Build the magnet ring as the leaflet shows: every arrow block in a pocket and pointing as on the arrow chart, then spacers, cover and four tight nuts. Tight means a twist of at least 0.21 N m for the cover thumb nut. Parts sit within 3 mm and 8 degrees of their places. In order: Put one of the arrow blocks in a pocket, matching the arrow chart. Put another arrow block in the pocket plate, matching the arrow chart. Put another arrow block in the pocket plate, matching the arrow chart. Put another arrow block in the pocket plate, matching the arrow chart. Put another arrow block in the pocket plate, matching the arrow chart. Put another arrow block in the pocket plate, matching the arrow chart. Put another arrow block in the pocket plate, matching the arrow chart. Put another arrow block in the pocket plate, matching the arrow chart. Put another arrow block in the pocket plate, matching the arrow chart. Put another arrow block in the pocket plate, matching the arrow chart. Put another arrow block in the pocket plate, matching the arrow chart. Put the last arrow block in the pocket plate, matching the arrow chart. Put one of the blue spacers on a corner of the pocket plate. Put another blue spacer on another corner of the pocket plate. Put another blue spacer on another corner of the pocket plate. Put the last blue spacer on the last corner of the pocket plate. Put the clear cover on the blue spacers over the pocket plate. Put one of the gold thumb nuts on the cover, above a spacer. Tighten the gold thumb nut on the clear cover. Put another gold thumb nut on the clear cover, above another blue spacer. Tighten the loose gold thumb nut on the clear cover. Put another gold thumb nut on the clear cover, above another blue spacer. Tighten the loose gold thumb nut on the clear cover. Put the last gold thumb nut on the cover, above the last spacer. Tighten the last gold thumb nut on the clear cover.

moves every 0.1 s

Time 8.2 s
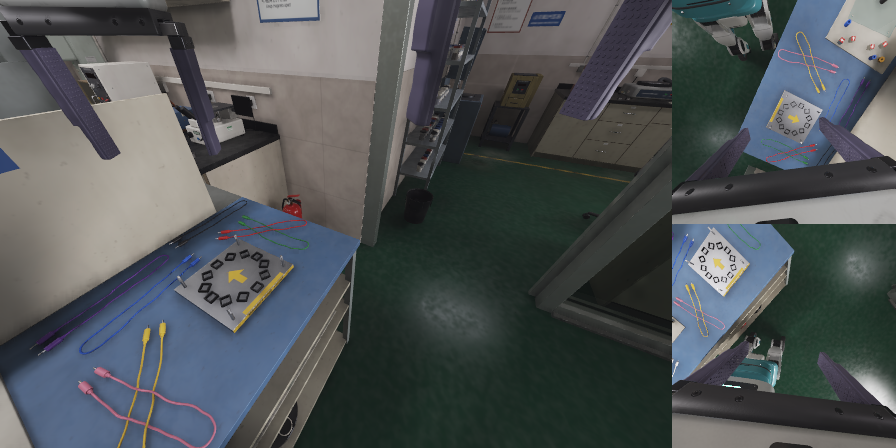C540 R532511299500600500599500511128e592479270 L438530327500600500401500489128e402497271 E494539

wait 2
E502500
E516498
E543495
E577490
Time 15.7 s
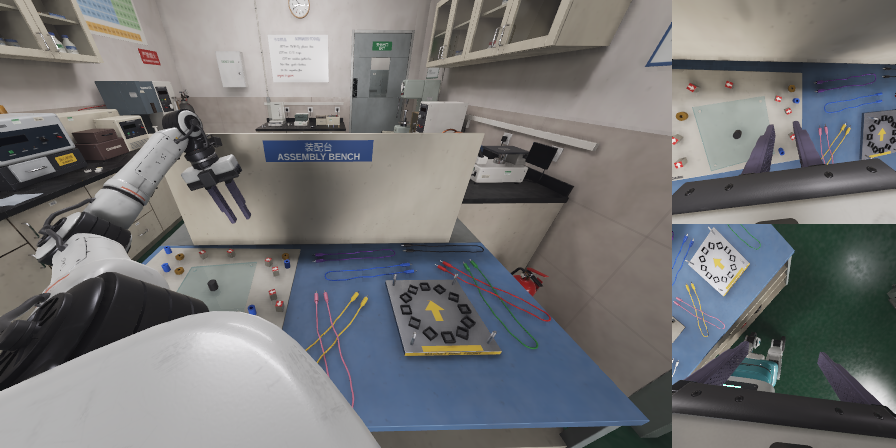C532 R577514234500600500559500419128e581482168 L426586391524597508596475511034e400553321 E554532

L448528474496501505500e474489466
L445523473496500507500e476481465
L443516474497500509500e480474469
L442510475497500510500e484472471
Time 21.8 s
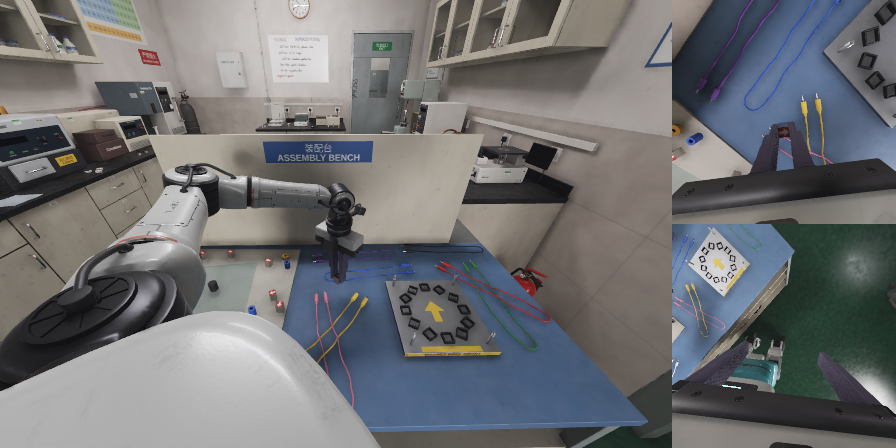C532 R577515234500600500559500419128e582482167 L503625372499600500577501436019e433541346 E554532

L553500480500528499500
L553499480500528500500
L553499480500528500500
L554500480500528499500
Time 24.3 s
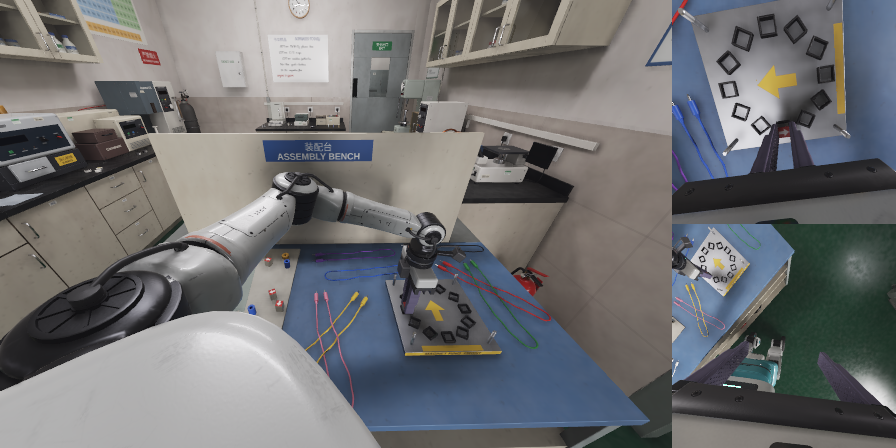C532 R577514234500600500559500419128e582482168 L550635354500600500501500400019e478546348 E554532

L500500500500500500514
L500500500500500500508
hold
hold
hold
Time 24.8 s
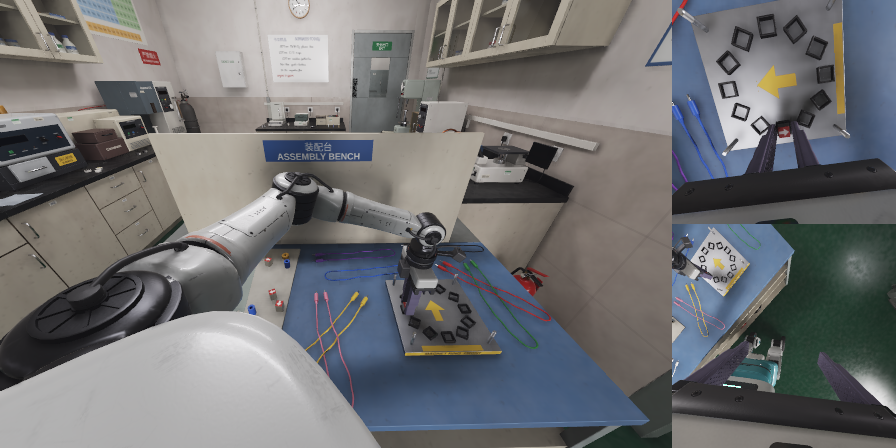C532 R577514234500600500559500419128e582482168 L550635354500600500501500400027e478546348 E554532

hold
L500498500
L500492500
L498485500500500500506
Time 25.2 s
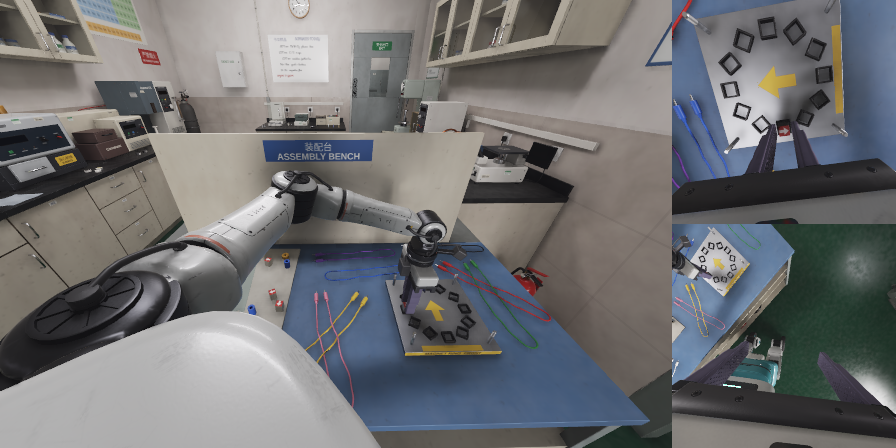C532 R577514234500600500559500419128e582482168 L550632354500600500501500400027e478545348 E554532

L492479500
L483476501
L466484501500499500500
L452494501
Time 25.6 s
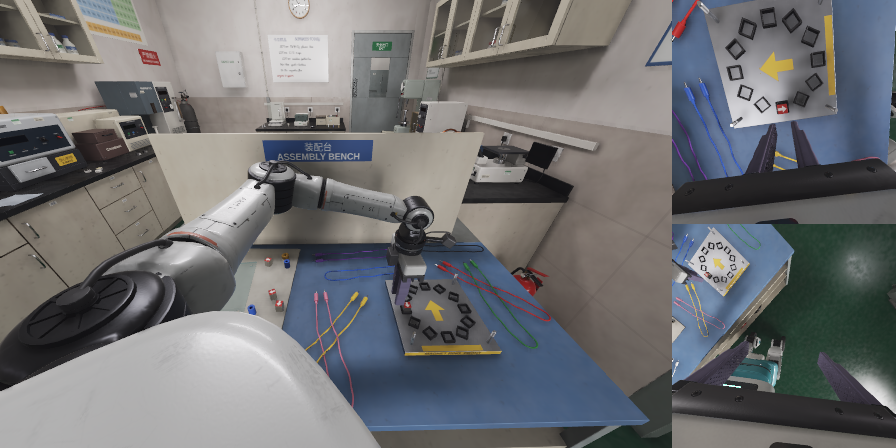C532 R577514234500600500559500419128e581482168 L539625355500600501502501400033e468541350 E554532

L443499501
L441500501499499501500
L440501500
L440501501
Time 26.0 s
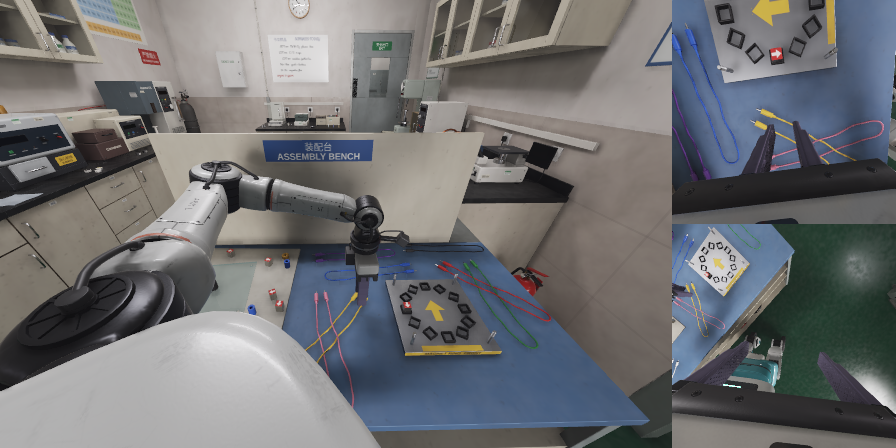C532 R577514234500600500559500419128e582482168 L513625355500600500503500400033e442541349 E554532

L440500501500499500500
L440500501
L440500500499499501500
L441500500
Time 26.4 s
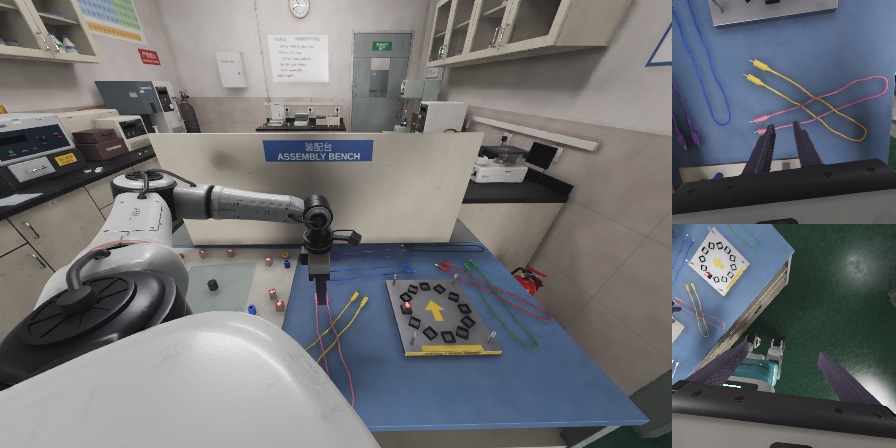C532 R577514234500600500559500419128e582482168 L486624355501600500504500400033e417541338 E554532

L441501501500499501500
L440501501e458503459
L440500501500499501500e462506457
L441500501
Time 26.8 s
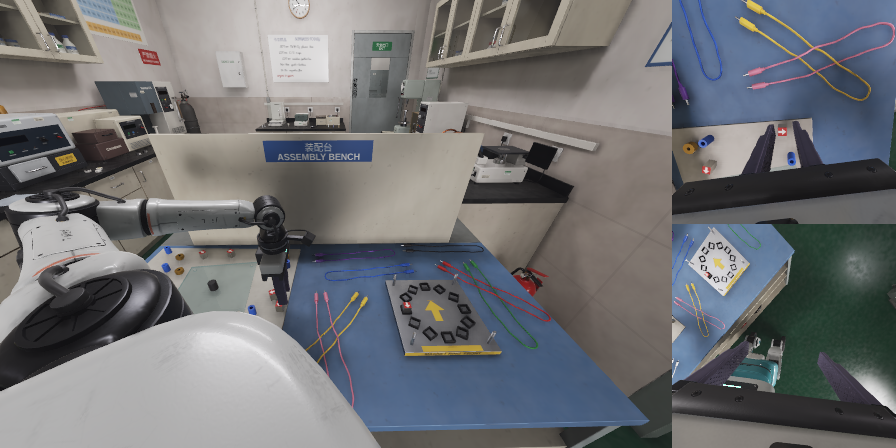C532 R577514234500600500559500419128e582482168 L460625356501600501505501400033e398543320 E554532

L440501501499499501500
L440501501
L440500501500499501500e481500459
L441500500e485500462
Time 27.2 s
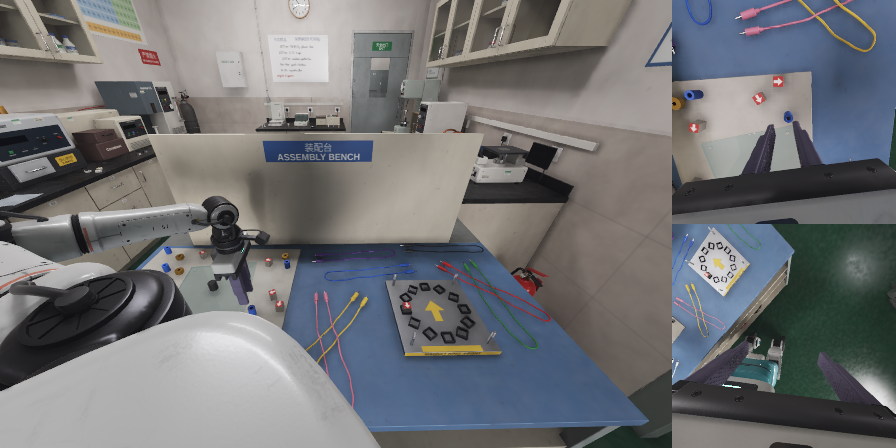C532 R577514234500600500559500419128e582482168 L433625356500600500507500400033e387543301 E554532

L441500501500499500500e489497467
L440500502e492497471
L440500501500499501500e494500474
L440500501500499501500e496500480
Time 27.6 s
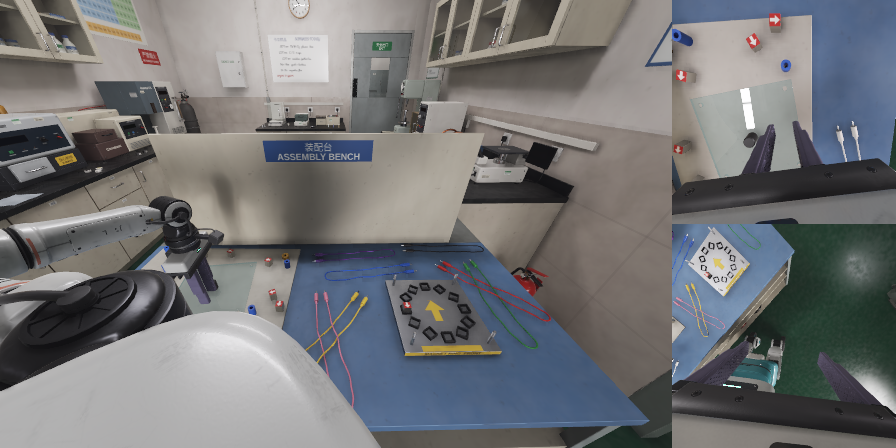C532 R577514234500600500559500419128e582482168 L406625356501600500508500400033e383542287 E554532

L441500501500499501500e498501487
L441500501500499501500e499501490
L440500501500499501500e499500494
L440501500e500502500
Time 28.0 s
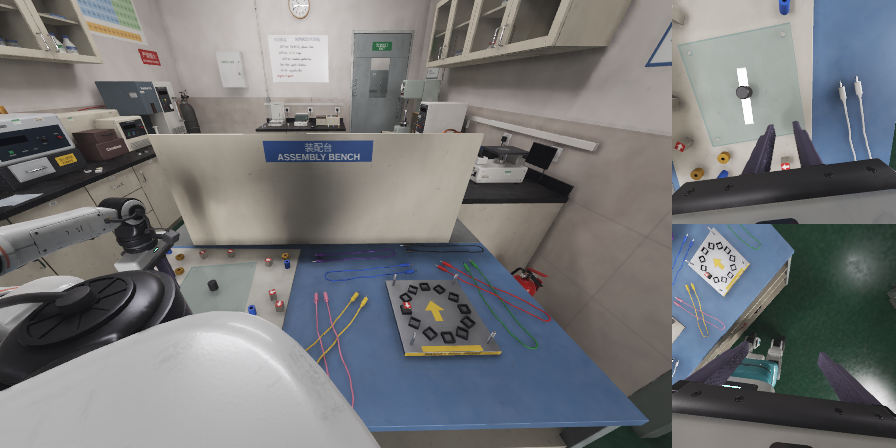C532 R577514234500600500559500419128e582482168 L383625357501600500510500400033e382542283 E554532

L442500501500499501500e501504503
L446500501
L457504501
L470507502
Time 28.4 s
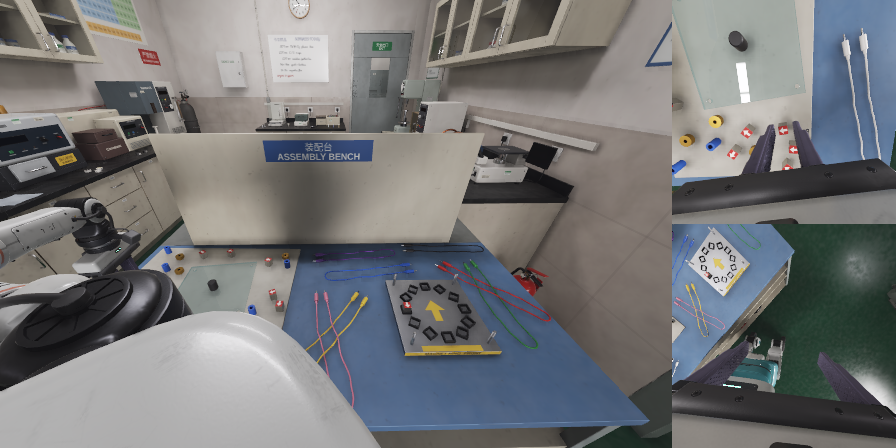C532 R577514234500600500559500419128e582482168 L360625356501600500511499401033e383544287 E554532

L484511501
L495512501
L499508501
hold
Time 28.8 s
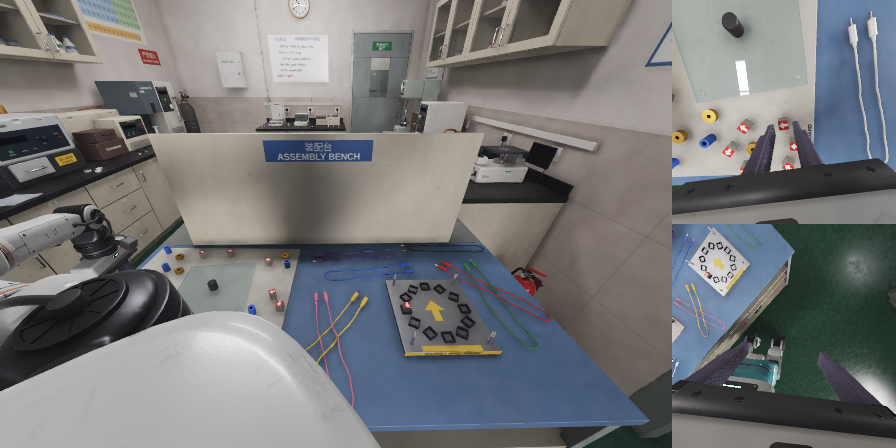C532 R577514234500600500559500419128e582482168 L356630357500600500510500401033e384546289 E554532

hold
hold
L500507500500499500500
L501514500
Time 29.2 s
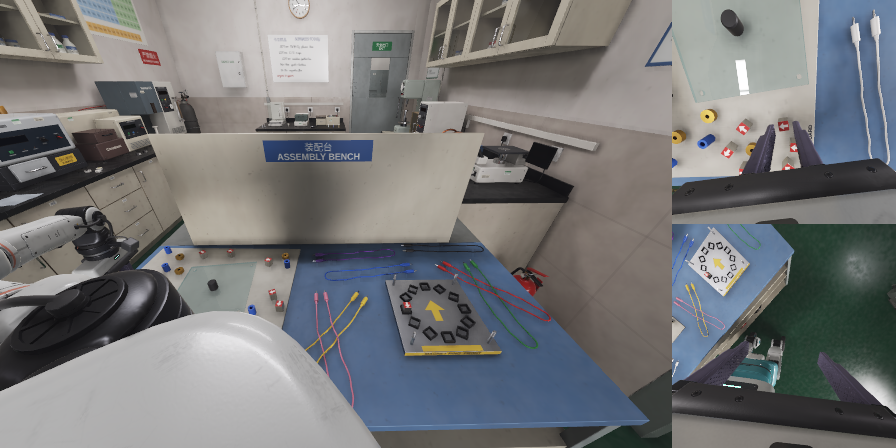C532 R577514234500600500559500419128e582482168 L356631357500600500511500401033e384547289 E554532

L501517500500499500500
L501514501
L501508501
hold
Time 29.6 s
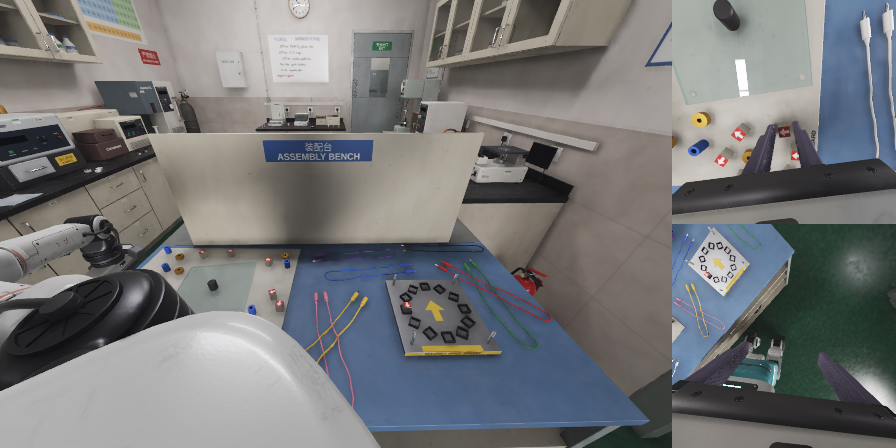C532 R577514234500600500559500419128e582482168 L356637357500600500512500401033e384549290 E554532

hold
L500500500501500500467
hold
hold
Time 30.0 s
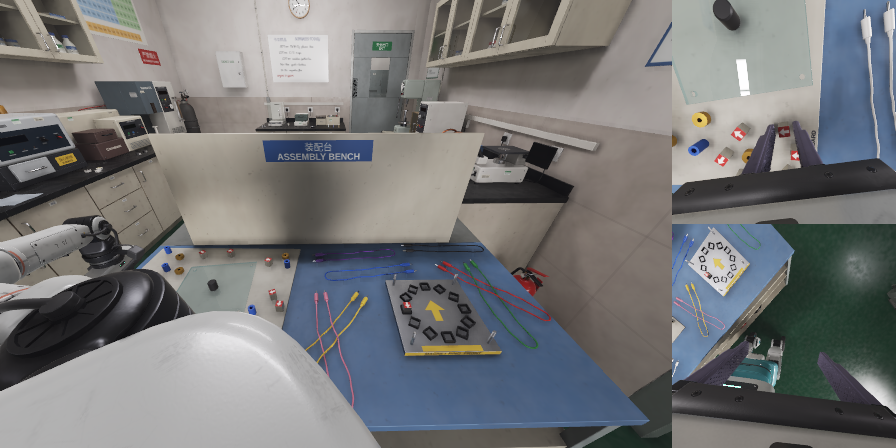C532 R577514234500600500559500419128e582482168 L356637357500600501512501401030e384549290 E554532

hold
L500500500
hold
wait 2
L500492500e499500500
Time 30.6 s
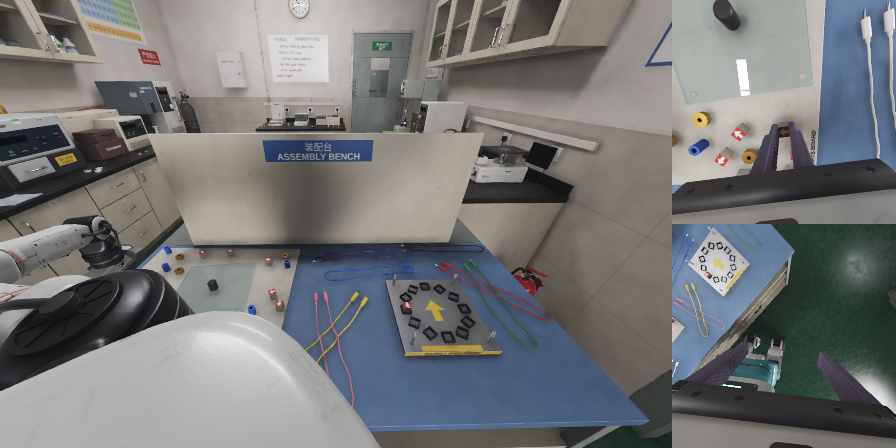C532 R577514234500600500559500419128e582482168 L356637357500600500512500401019e384549290 E554532

L501483500
L506473500
L515466500
L531472500
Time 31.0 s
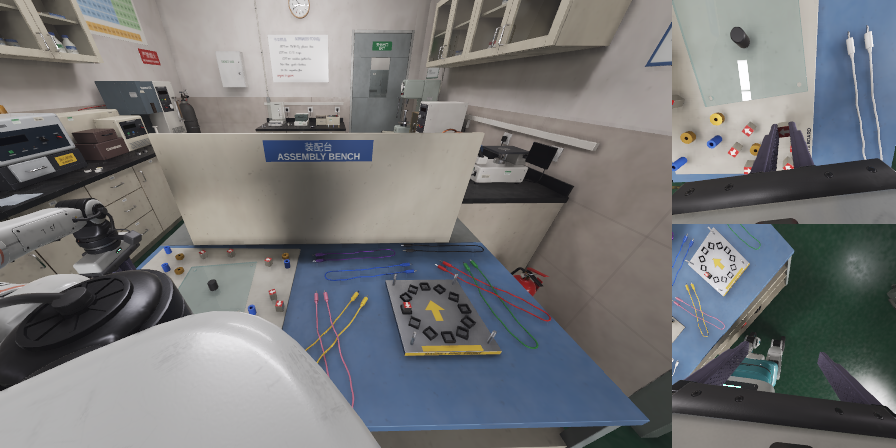C532 R577514234500600500559500419128e582482168 L361624357499600501512501401019e383544287 E554532

L546484501e498491489
L555494501499501499500e499497493
L559499501e499497499
L560500501e501498502
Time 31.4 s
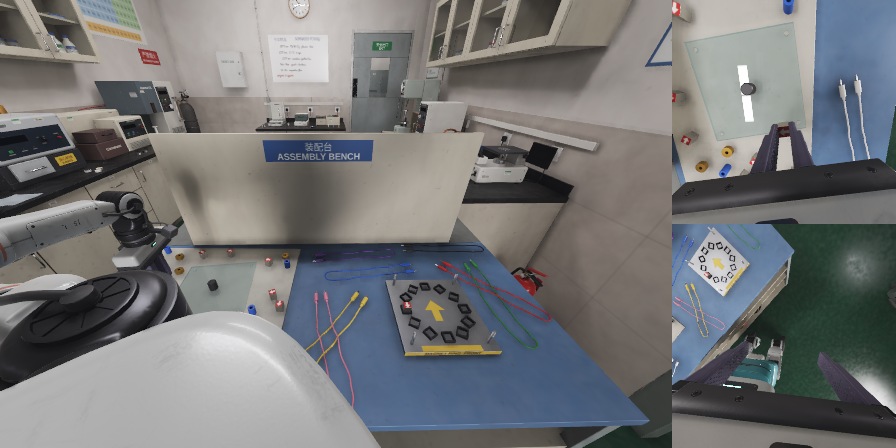C532 R577514234500600500559500419128e582482168 L385622358499600500511500401019e382540284 E554532

L561500501500501499500e501499507
L561500501e502499513
L561500501e503500518
L560499501500501499500e505501522
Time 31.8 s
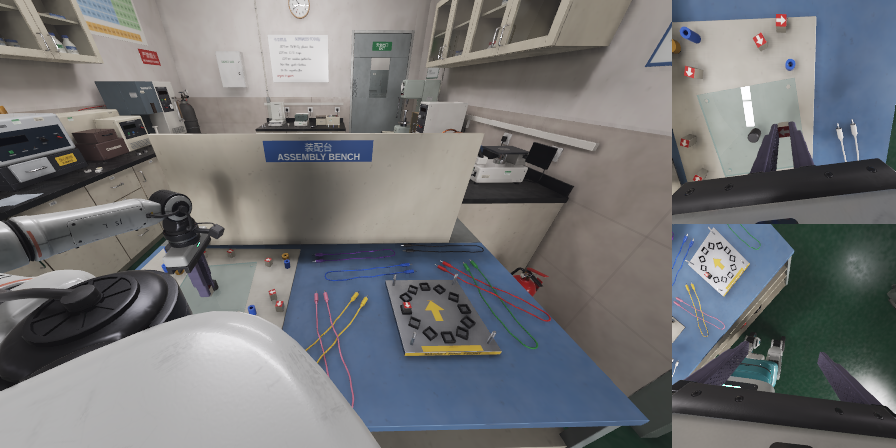C532 R577514234500600500559500419128e582482168 L412622358499600500510500401019e383540289 E554532

L560499501e507502527
L560500501e510503531
L560500501499501499500e513502536
L560500501e516502538
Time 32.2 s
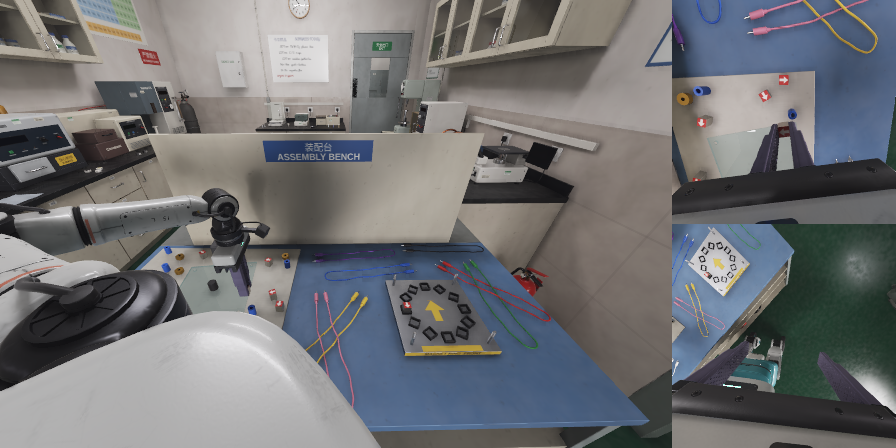C532 R577514234500600500559500419128e582482168 L439622358500600499509499400019e388541303 E554532

L560499501500501499500e520502540
L560499501e525503541
L560500501500501499500
L560500501
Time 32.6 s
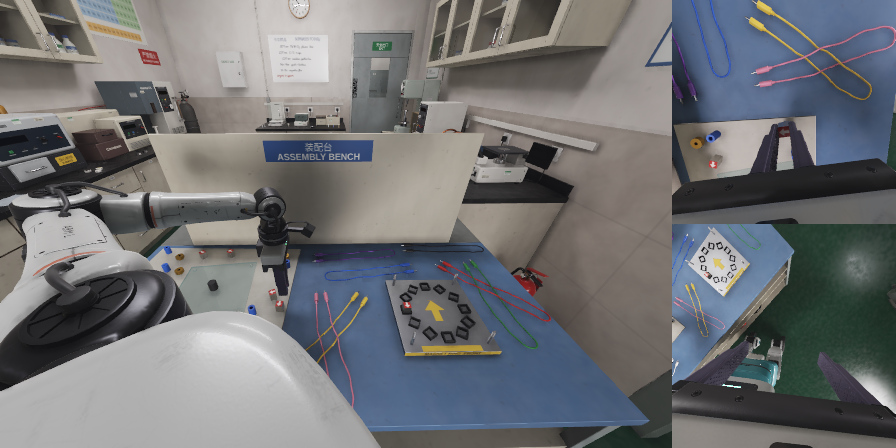C532 R577514234500600500559500419128e582482168 L462622359500600500507500400019e399542321 E554532

L560499501500501500500
L560499501
L560499501500501499500
L560499501
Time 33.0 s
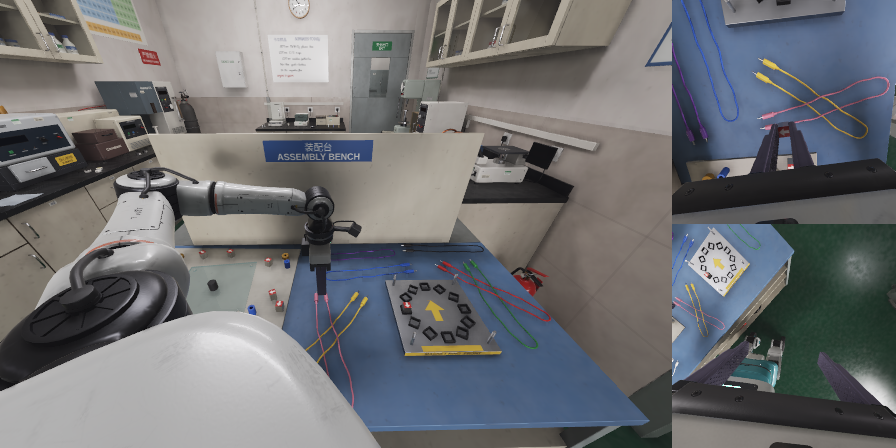C532 R577514234500600500559500419128e582482168 L492621359500600499506499400019e418541339 E554532

L559499499501501499500
L559500496e552498522
L559500493e554497517
L559499489500501499500e554498512
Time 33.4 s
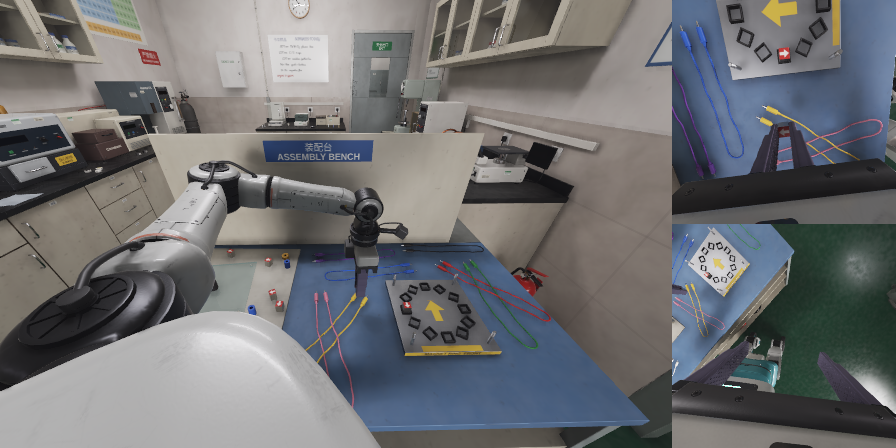C532 R577514234500600500559500419128e582482168 L519622357500600500505500400019e442541349 E554532

L558499484
L557499481500501499500
L555499478
L554499475501501499500
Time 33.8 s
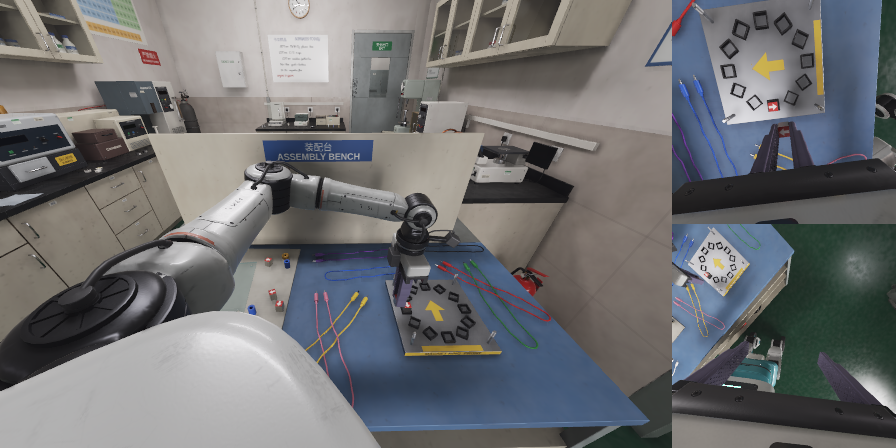C532 R577514234500600500559500419128e582482168 L544621348500600499504499400019e467541350 E554532

L553499474
L552499474500501499500
L549500476
L539505481500501499500e539501484
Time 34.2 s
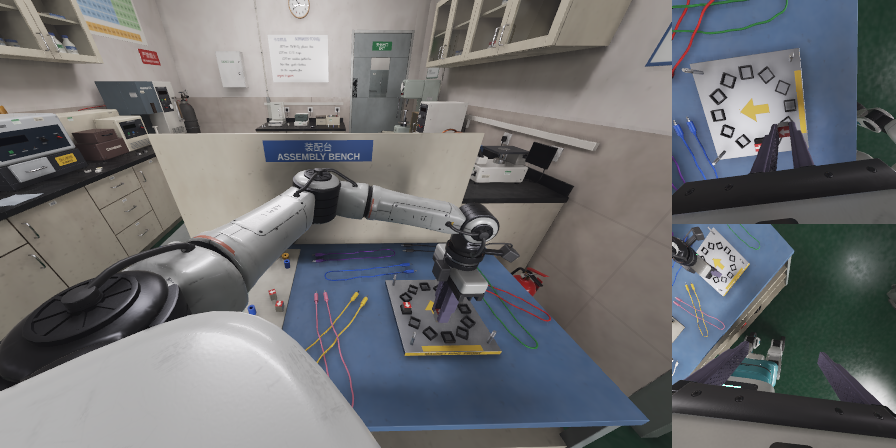C532 R577514234500600500559500419128e581482168 L564621338500600499503499400019e489543344 E554532

L527510486
L514512493
L505513499
L501508501
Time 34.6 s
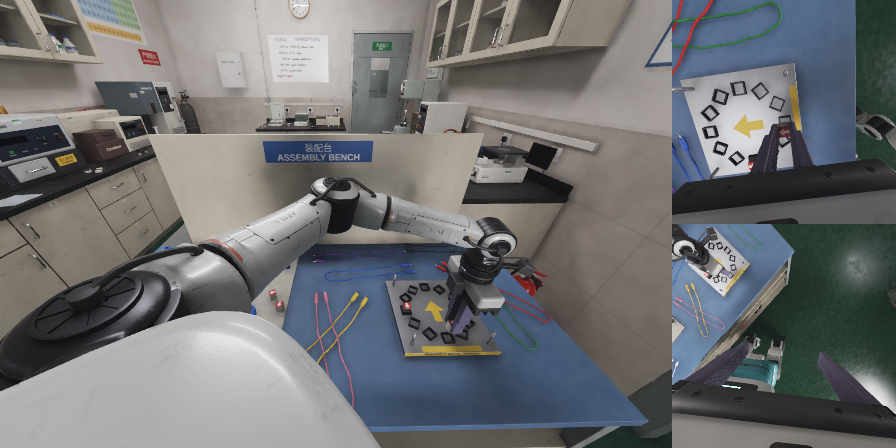C532 R577515234500600500559500419128e582482167 L571627334500600499502499400019e497545340 E554532

hold
hold
L499503500
L499507499500501501500
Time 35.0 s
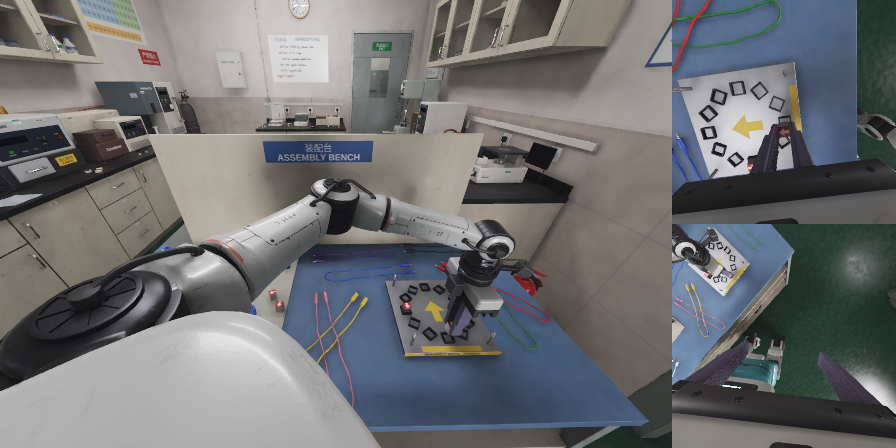C532 R577515234500600500559500419128e582482168 L571629334500600499502499400019e497546340 E554532

L499510499501501501500
L500510498
L500510498
L500509500
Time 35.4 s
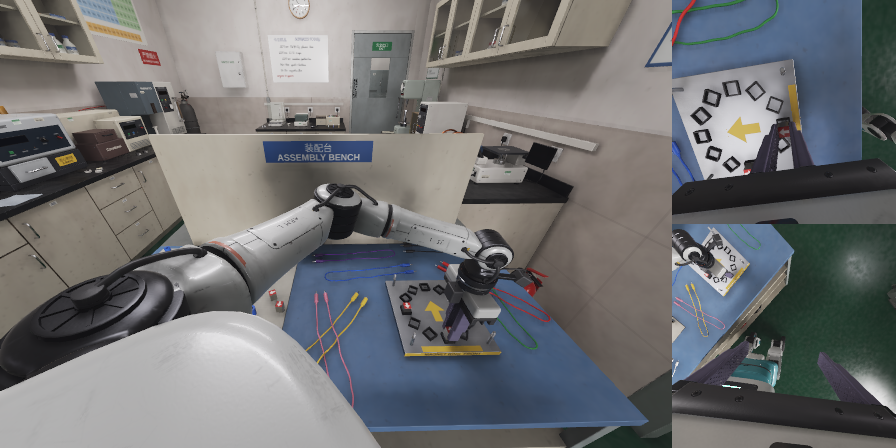C532 R577515234500600500559500419128e582482168 L571633334500600500501500400019e498548340 E554532

L500508500
L500507500
hold
L499501500
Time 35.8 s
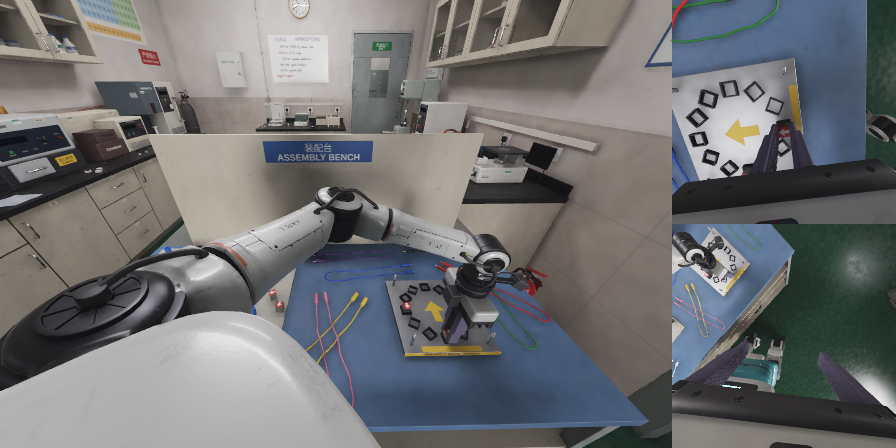C532 R577515234500600500559500419128e582482168 L571635334500600500501500400019e498549339 E554532

hold
hold
L499500500500500501514
L499500500500500501508
hold
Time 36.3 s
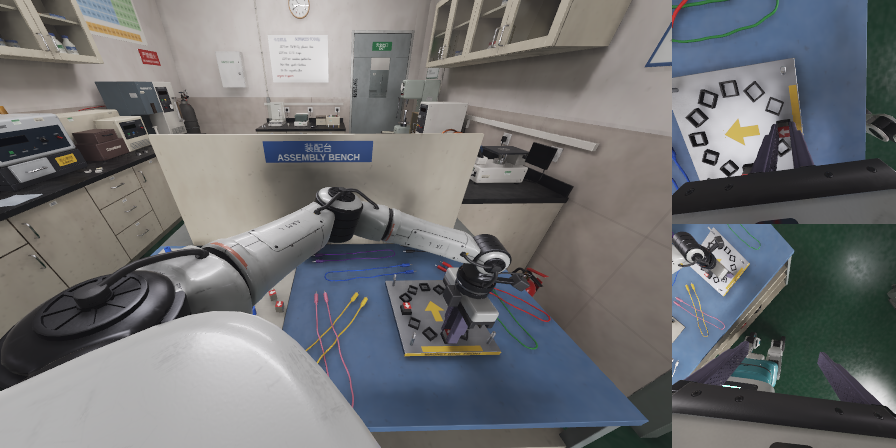C532 R577515234500600500559500419128e582482168 L571635334500600500501500400019e499549339 E554532

hold
hold
hold
L501495500
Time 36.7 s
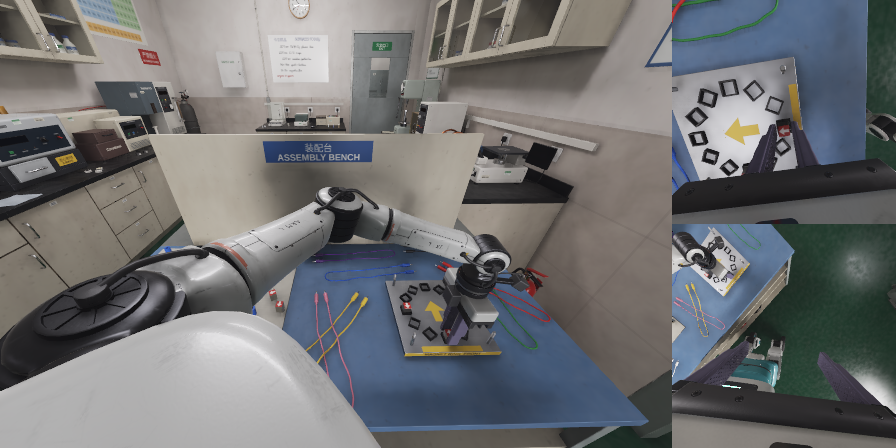C532 R577515234500600500559500419128e582482168 L571635334499600500501500400027e499549339 E554532

L501488500
L496480502500499499506
L487473506500498499500
L474477513500495498500
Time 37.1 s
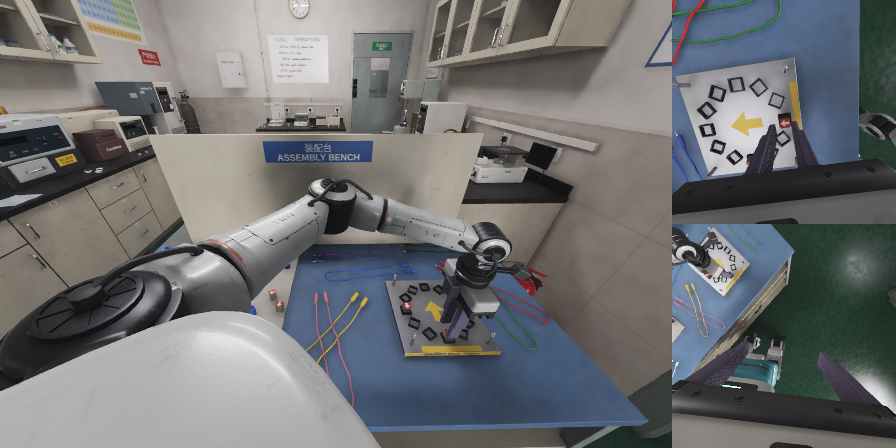C532 R577515234500600500559500419128e582482168 L568627335500600501503501400034e495545342 E554532

L459488520500492497500
L449497525500490497500
L445500526500489497500
L444500527500489498500
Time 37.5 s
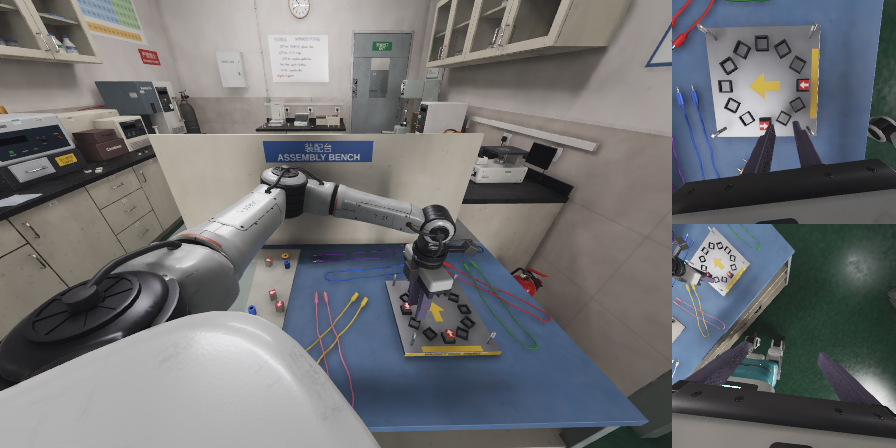C532 R577515234500600500559500419128e582482167 L548624345506600502517501402033e470543350 E554532

L444500527500489498500
L444500527500489497500
L443501527501489497500
L444500527501489497500
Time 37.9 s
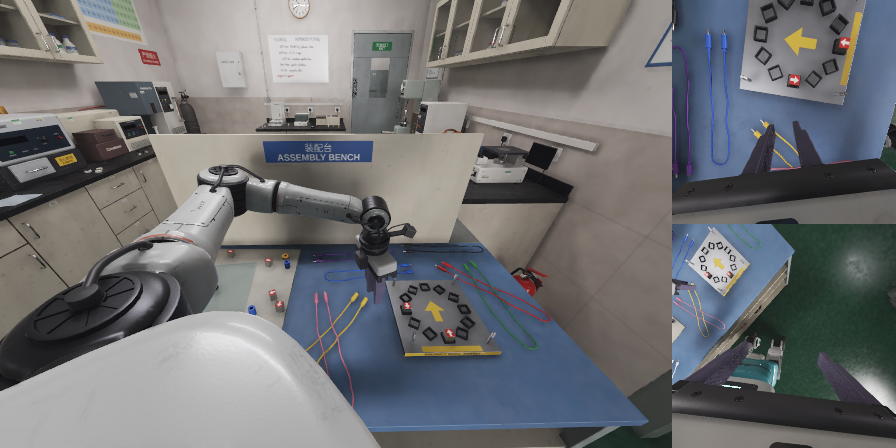C532 R577515234500600500559500419128e582482168 L526624355510599503532500405033e442543349 E554532

L444500527501489498500
L444500527501489498500
L444500528502489497500
L444500527502489497500
